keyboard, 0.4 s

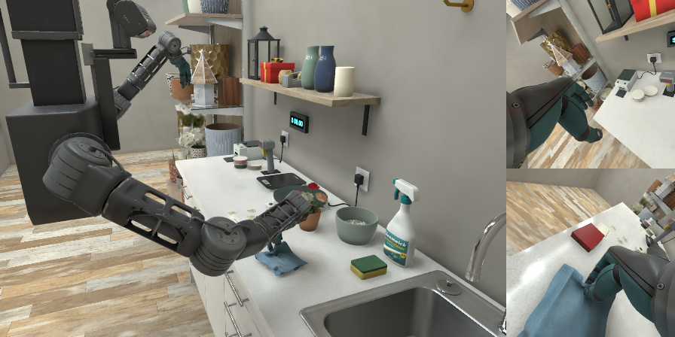R 66 645 1016, 3 100 -4, -51 5 86, 0, tips 14 34 124, 18 50 125, 6 43 68, -10 41 60. L -319 160 1682, 1 100 9, -14 9 -99, 52, tips 15 -13 124, 21 -80 126, 4 -80 126, -13 -81 121. Base. Camera 1571, 0 33 94, 100 0 0

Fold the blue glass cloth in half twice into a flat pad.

R> d1 r14 s3 i1 e1 middle 0 0 -3 ring 0 1 -2
